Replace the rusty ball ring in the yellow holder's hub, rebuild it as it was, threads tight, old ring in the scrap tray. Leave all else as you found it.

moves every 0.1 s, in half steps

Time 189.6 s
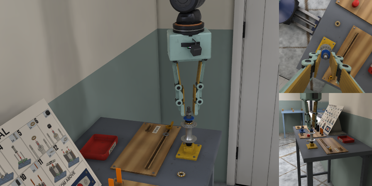C522 R531614491500600500400500507027e604444454

R500500500500584500500
R500500500500584500500
R500500500500584500500
R500500500500584500500
R500500500500584500500
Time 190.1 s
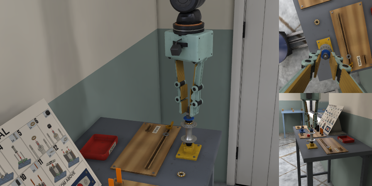C522 R531614491500600500434500575027e604444453

R500500500500584500500
R500500500500584500500
R500500500500582500500
R500500500500582500500
R500500500500584500500
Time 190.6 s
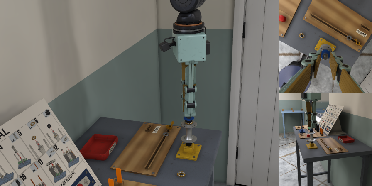C522 R531614491500600500505500600027e604444453

R500500500500584500500
R500500500500584500500
R500500500500584500500
R500500500500584500500
R500500500500584500500
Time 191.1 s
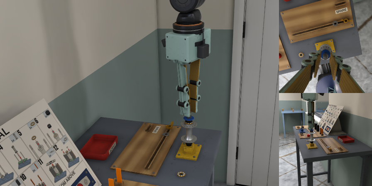C522 R531614491500600500574500568027e604444453

R500502500500584500500
R500502500500584500500
R500500500500584500500
R500498500500584500500
R500500500500584502500
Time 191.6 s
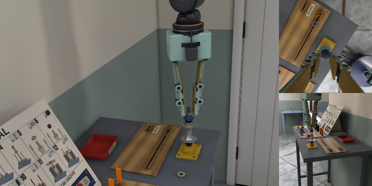C522 R531614491500600500600500504027e603444453

R500500500500584502500
R500500500500584500500
R500500500500582500500
R500502500500584500500
R500500500500584500500
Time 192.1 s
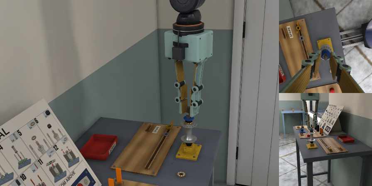C522 R531614491500600500575500434027e604444453

R500500500500578500500
R500500500500548500500
R500498500500518500500
R500500500
R500500500500500500481
hold
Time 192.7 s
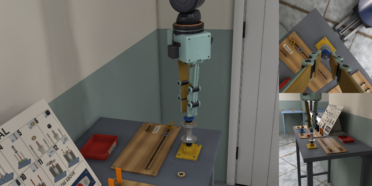C522 R531614491500600500538500407027e604444453

hold
hold
hold
hold
R500500500500494500500
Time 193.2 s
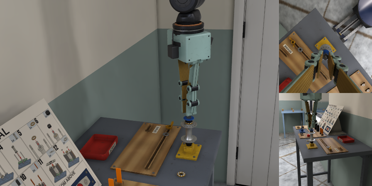C522 R531614491500600500538500407016e604444453

R500500500500466500500
R500500500500436500500
R500500500500420500500
R500500500500418500500
R500500500500418500500
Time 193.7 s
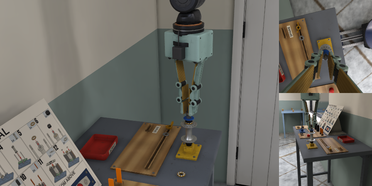C522 R531614491500600500580500440016e604444453

R500500500500416500500
R500500500500418500500
R500500500500418500500
R500500500500418500500
R500500500500418500500
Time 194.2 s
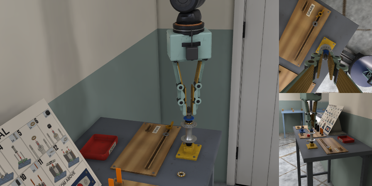C522 R531614491500600500599500512016e604444454

R500500500500418500500
R500500500500418500500
R500500500500418500500
R500500500502416500500
R500500500502416500500
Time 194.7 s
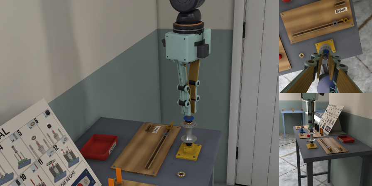C522 R531614491500600500563500577016e604444454

R500500500500418500500
R500500500500418498500
R502500500500418500500
R502500500500418500500
R502500500500418500500
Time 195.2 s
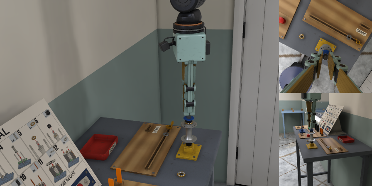C522 R531614491499600499493501600016e604444454

R500500500502418500500
R502500500502418500500
R500500500500418500500
R500500500500418500500
R500500500500418500500
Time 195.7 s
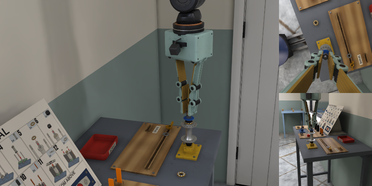C522 R531614491500600499426500568016e604444454

R500500500502418500500
R500498500502418500500
R500498500500418500500
R500498500500416500500
R500498500500418500500
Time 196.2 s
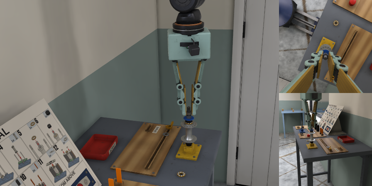C522 R531614491500600500400500506016e604444454

R500496500502418500500
R500496500500418500500
R500498500500440500500
R500500502500472500500
hold
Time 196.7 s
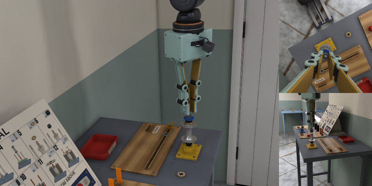C522 R531613491500600500417500444016e604443453

hold
R500500500500500500500
R500492500
R500484500500502500500
R500470500500512500500
R496462502500522500500
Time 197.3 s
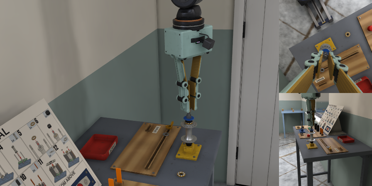C522 R531610491500600500416500446016e606442452

R479458515500530500500
R455470530500536500500
R437506540498540498500
R432542543500540500500
R437572540502538502500
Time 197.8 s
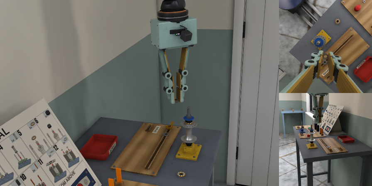C522 R522605497501600499404501473016e600448456

R449588532502538502500
R463598523502540504500
R473602517502538504500
R482600511504534504500
R488594506502528504500
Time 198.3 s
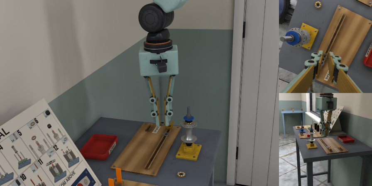C522 R510631505502600499401502510016e585466465

R496578502502516504500
R500560502
R500538500
R500520500500500500512
hold
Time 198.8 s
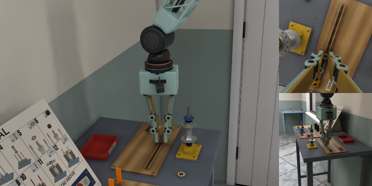C522 R510645505500600500401500517016e580473468

hold
R500502500
hold
hold
hold
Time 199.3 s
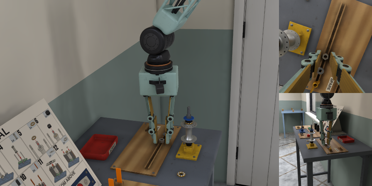C522 R510646505500600500401500517028e579474468

R500482500
R502460500500502500500
R504428498500512500500
R508406496500522500500
R514390491500532500500
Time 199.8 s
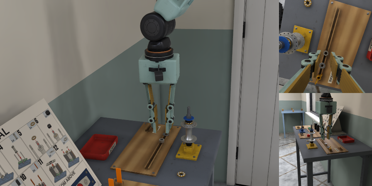C522 R510632505500600500403500525028e585465465

R521386485500536500500
R533392479500538498500
R547400470498540498500
R564420458498540498500
R574444451498540496500
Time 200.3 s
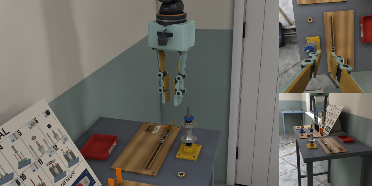C522 R521606498498600501418498557028e602445455

R564492456498538496500
R547540470498538496500
R523568485498534496500
R508566496498528496500
R500546500498516498500
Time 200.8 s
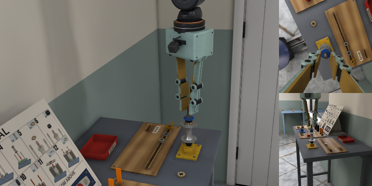C522 R531613491499600501440499580028e604443453

R500526500
R502508500
hold
R500500500
R500500498500500500481
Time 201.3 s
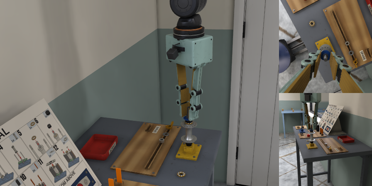C522 R531617491500600500442500581028e602445454

hold
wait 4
R500500500500500500494
hold
hold
R500484500
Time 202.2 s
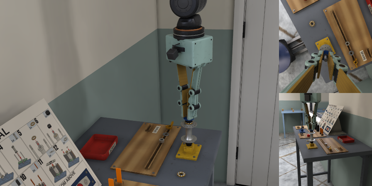C522 R531617491500600500442500581015e602445454

R500466500500502500500
R500448500500512500500
R496444500500522500500
R472450503498530498500
R446466506498536498500
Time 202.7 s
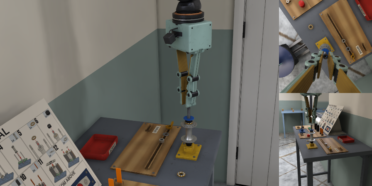C522 R531606491499600500451499587015e607441451

R424508507500538498500
R418544507500540500500
R424572507502540502500
R438586504502538504500
R454596502502538506500
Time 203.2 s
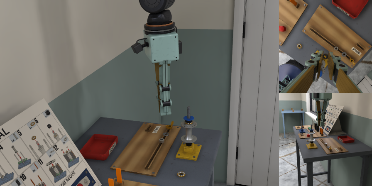C522 R511615493502600499488501599015e591455455

R466602503502538506500
R480602503500534504500
R488598502500528504500
R494580502502518504500
R498560500
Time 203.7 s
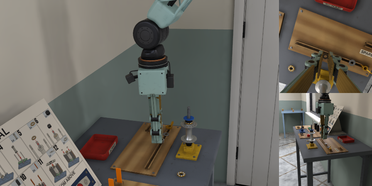C522 R505640493501600500515500599015e579470460

R500538498
R500522500500500500512
R500508500
hold
hold
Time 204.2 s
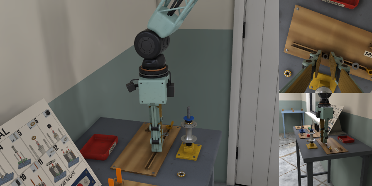C522 R505645493500600500516500599027e576473460

hold
hold
R500486500
R500468500500502500518
R502438500500510500500
R506416500500522500500
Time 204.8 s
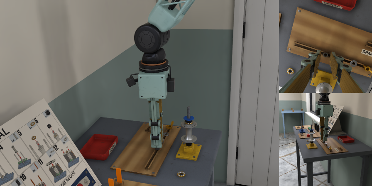C522 R505641493500600500517500599029e579469459

R514400499500532500500
R520398499500536500500
R530400499498538498500
R542404496498540498500
R556416496498540498500
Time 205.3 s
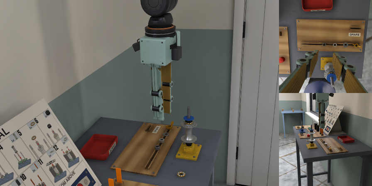C522 R512613493499600500549500587045e594452454

R572428493498538498500
R584458493498538496500
R584492493500538496500
R556536496500538496500
R526564499498538496500
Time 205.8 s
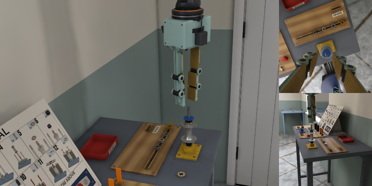C522 R530604491498600501574501567045e608440451

R504572500498534496500
R502560498500528496500
R502534498500516500500
R500520500500506500500
hold
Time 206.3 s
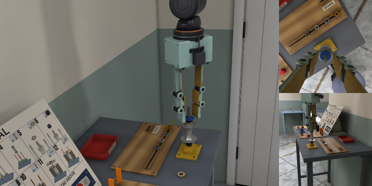C522 R531618491500600500588500547045e601446455

hold
R500502500
R500502500500500500480
hold
hold
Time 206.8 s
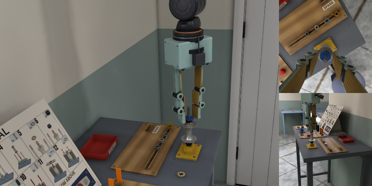C522 R531619491500600500588500547044e601446455

hold
hold
hold
hold
R500500500500500500490
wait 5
R500482500
